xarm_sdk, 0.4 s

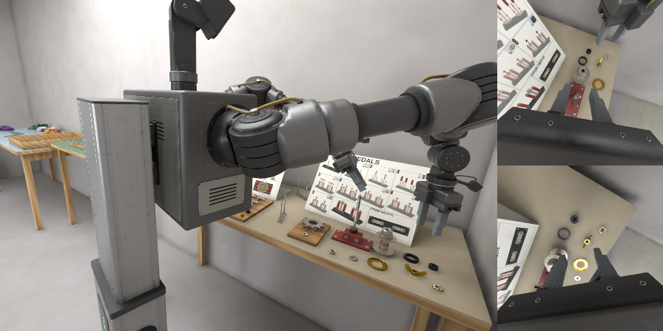R 588 -445 152, 0 0 -100, -61 -79 0, 51. L 577 -243 217, 22 -57 -79, -93 -36 0, 36. Base. Camera -235 -571 488, 64 72 -27, 76 -65 5
right.set_servo_cartesian([587.6, -444.9, 151.8, -180.0, -0.2, -37.6])
right.set_gripper_position(390)
left.set_servo_cartesian([577.0, -242.6, 216.8, -180.0, -37.8, -69.1])
left.set_gripper_position(276)
base.move(0.0, 0.0, 0.0)

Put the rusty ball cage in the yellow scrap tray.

right.set_servo_cartesian([587.5, -444.6, 151.9, -179.9, -0.2, -37.7])
left.set_servo_cartesian([576.7, -243.6, 195.5, -179.9, -37.8, -69.1])
